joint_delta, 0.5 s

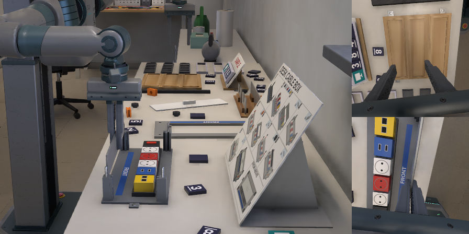R joints 100 106 -99 98 -92 92 82, 317 -737 81, 0 0 -100, -100 -1 0, 4. L joints 124 65 -116 130 -76 85 -23, 445 337 178, 0 0 -100, -99 -11 0, 70. Torso joints 599. Base. Camera 510 -2032 533, -3 96 -28, 100 3 0

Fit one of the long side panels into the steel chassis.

R489500474499499462499496 B500500500
